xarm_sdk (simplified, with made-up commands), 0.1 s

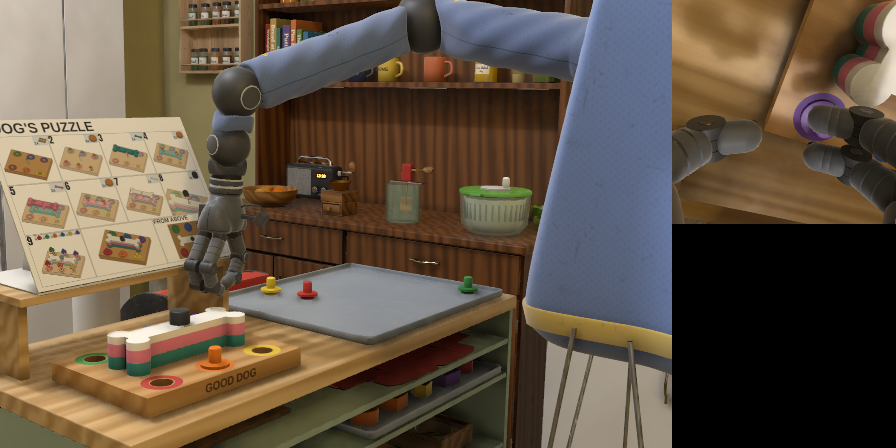R 800 43 981, 5 6 -100, -24 97 4, 31, tips 0 -27 158, 15 26 160, -15 26 160. Base. Camera -245 1116 1338, 58 -80 -15, -81 -59 1
arm.set_servo_cartesian([800.4, 42.9, 980.6, 177.5, 3.5, -166.2])
arm.set_gripper_position(170)
arm.move_thumb(0.0, -27.3, 158.2)
arm.move_index(15.2, 25.8, 160.0)
arm.move_middle(-15.2, 25.6, 159.8)
base.move(0.0, 0.0, 0.0)

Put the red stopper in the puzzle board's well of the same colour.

arm.set_servo_cartesian([789.7, -8.6, 978.4, 177.3, 3.0, -166.7])
arm.set_gripper_position(173)
arm.move_thumb(0.0, -27.1, 158.2)
arm.move_index(15.2, 25.9, 159.9)
arm.move_middle(-15.2, 25.4, 159.9)
base.move(0.0, 0.1, 0.0)
